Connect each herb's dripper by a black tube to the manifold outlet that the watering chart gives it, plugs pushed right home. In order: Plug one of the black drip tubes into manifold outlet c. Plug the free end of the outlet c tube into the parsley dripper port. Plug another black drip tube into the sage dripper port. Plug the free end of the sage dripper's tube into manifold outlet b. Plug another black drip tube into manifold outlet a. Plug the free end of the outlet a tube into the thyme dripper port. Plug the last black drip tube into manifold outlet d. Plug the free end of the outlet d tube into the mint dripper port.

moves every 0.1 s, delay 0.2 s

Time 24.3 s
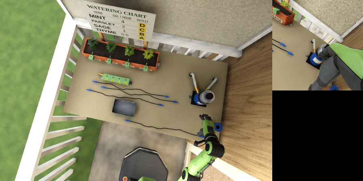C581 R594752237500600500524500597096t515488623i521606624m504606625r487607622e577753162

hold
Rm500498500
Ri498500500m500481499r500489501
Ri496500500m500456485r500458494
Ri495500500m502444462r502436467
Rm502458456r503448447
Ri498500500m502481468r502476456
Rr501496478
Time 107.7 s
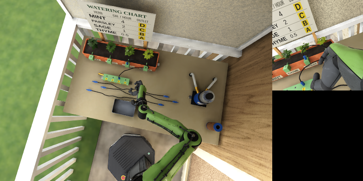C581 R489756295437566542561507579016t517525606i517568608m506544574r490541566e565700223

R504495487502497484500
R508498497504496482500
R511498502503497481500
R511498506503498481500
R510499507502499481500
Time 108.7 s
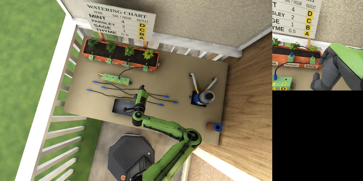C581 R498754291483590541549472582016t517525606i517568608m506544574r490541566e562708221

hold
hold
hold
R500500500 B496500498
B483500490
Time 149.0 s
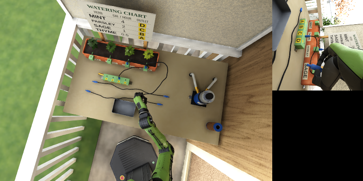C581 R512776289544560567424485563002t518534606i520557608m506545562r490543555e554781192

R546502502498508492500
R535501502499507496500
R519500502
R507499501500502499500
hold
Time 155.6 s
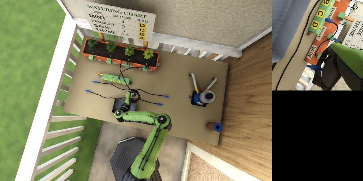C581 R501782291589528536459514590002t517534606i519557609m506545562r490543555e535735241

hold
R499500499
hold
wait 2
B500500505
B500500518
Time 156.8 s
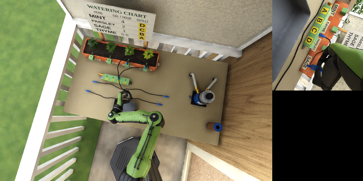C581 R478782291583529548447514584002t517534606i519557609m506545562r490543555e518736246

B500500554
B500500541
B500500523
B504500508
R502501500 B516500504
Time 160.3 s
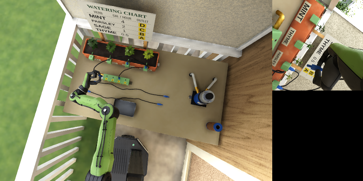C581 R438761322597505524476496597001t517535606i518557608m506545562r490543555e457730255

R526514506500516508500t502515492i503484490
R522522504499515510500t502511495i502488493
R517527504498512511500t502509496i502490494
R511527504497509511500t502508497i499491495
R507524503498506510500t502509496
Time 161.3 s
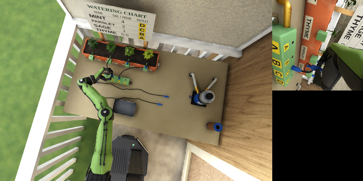C581 R453780325594532488512500599002t516534606i518557609m506545562r490543555e449742252

hold
hold
R500499500
hold
R500499501
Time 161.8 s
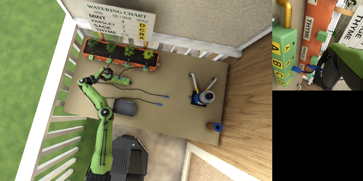C581 R453780325594532489512500599002t516534606i518557609m506545562r490543555e449742252

R500499501
hold
hold
hold
hold
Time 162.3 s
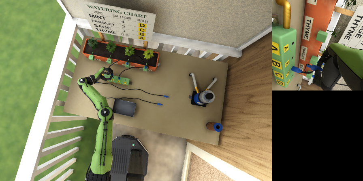C581 R453780326594533489512500599002t516534606i518557609m506545562r490543555e449742252

R499504500500501502500
R499508501500501504500
R499510501501503506500
R500509501502505507500
R500511500501504507500
R499514500501502506500
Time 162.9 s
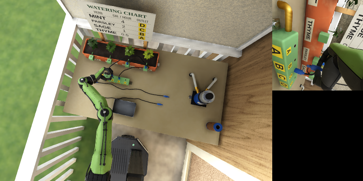C581 R453783326591539486515500599002t516534606i518557609m506545562r490543555e447743251

R499514500
R500511500500498501500
R500508500500497500500
R499507500
R499505500500498500500
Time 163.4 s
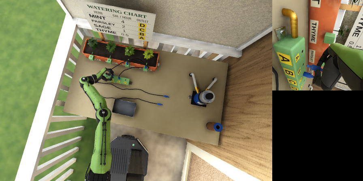C581 R452790326588545485517500598002t516534606i518557609m506545562r490543555e445745251

R500503500
R500502500
R500503499
R500504499500499500500
R500505499t502511495i502489493
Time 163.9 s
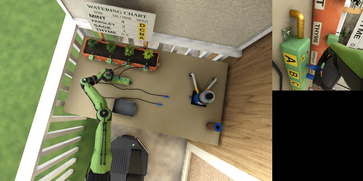C581 R452792326588545487514500599002t516534606i518557609m506545562r490543555e446746250

R500507498t503512494i503487492
R500508498t503514493i503486491
R499507498t504515492i503485490
Rt505516492i504483489
Rt505517492
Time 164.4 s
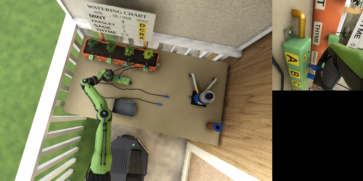C581 R452793326588545488514499599001t515535605i518557608m506545562r490543555e446747250

hold
hold
hold
R500503500
R500499501
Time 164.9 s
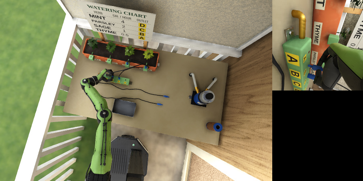C581 R452793326588545488514499599001t515535605i518557608m506545562r490543555e446747250

R500496501499501500500
R501494501500502500500
R501494500t504515492i503484490
Rt504511495i503488493
Rt504508497i502491495
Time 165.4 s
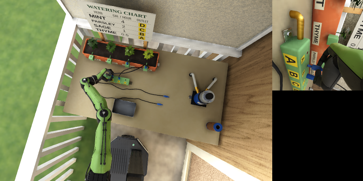C581 R452792326588545487515500599001t516535606i518557608m506545562r490543555e446746250

Rt503508497
hold
hold
hold
R500500499
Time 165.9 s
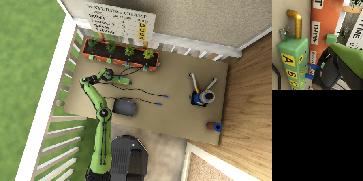C581 R452791326588545486515500599002t518534606i520557609m506545562r490543555e446746250

hold
hold
hold
R501498499499499498500
R501497499499497496500
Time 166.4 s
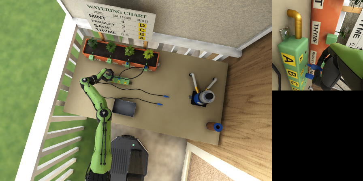C581 R452791326588545486515500599002t518534606i520557609m506545562r490543555e446746250

R501497500500494495500
R500498500500493494500
R500499499499493494500
R499499499499493494500
R500499500499494495500
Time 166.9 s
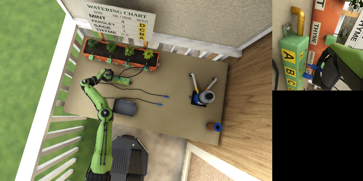C581 R453790326592538494507500600002t518534606i520557609m506545562r490543555e450746250

R500499500500496496500
R500499500500498498500
hold
hold
hold
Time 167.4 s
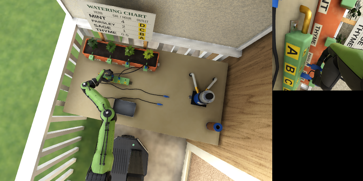C581 R453789326595531501499500600002t518534606i520557609m506545562r490543555e453746250

hold
hold
R501501498500501501500
R501502498500502502500
R501503498500502503500
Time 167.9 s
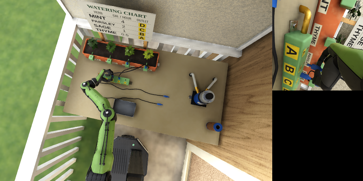C581 R453789326595531500499500600002t517534606i520557609m506545562r490543555e453746250

R500504499500500502500
R500504499
R500505499500499500500
R500503500500499500500
R500503500500499500500
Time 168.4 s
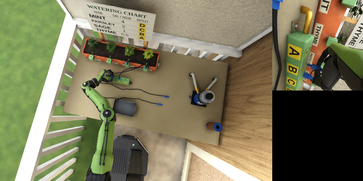C581 R453791326594534499501500600002t517534606i520557609m506545562r490543555e452746250

R500503499500499500500
R500505499500499500500t502510496i501489494
R500506499500499500500t502512495i501487492
R500507498t503514494i502486491
R501507498t504515493i502484490
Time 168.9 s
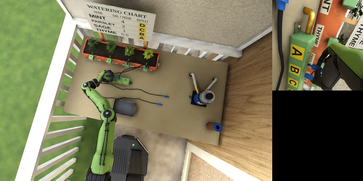C581 R453792326594534501499500600002t516534606i519557609m506545562r490543555e453746249

Rt504517491i500484489
R501503500500499499500i502483489
R501503500
hold
hold
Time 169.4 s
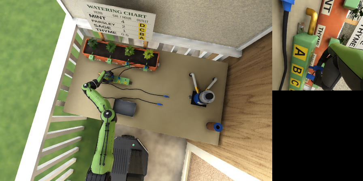C581 R453793325594534502498500600001t515535606i519556608m506545562r490543555e454747249

R500502500
R500499501500501500500
R500495502500502500500
R500492502500503500500
R500491501500503499500t503514493i502487493
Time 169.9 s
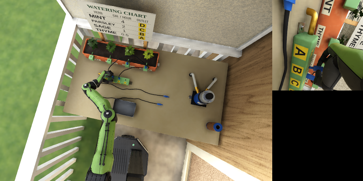C581 R453793325594534501498500600001t515535606i519556608m506545562r490543555e453747249

R500494499t502509496i501491496
Rt502508496
hold
hold
hold
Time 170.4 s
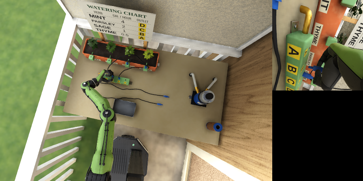C581 R453790326594534499501500600001t516534607i518556608m506545562r490543555e452746250

hold
hold
R499501502500501502500
R498503504501502504500
R498503503501504505500
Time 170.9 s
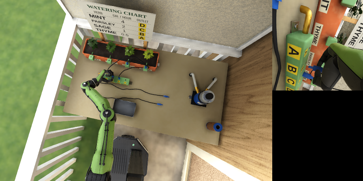C581 R453790326594534499501500600002t516534607i518556609m506545562r490543555e452746250

R499502502500504505500
R499502501
R499504501500500502500
R500504500
R500503500
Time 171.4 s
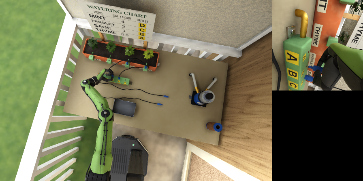C581 R452792327591541494506500600002t516534607i518556609m506545562r490543555e449746250

R500503500500499500500
R500503500
R499503499
R500504498
R500505497t502510495i502490494
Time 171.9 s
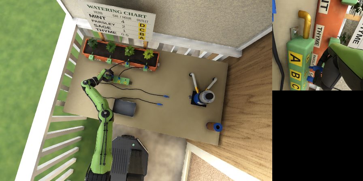C581 R452794327591542495505500600002t516534606i518556609m506545562r490543555e449747249

R500506497t503512494i503488493
Rt503513494i503487492
R500503499500500499500t503515493i503485491
R500503499t503516492i504484490
Rt503518490i504483488
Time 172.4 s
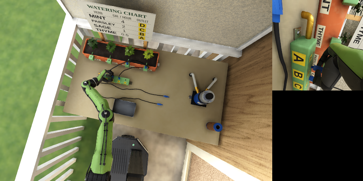C581 R452795326591542495505500600002t516534606i518557609m506545562r490543555e449748249

hold
hold
Ri504483489
hold
Ri504482488
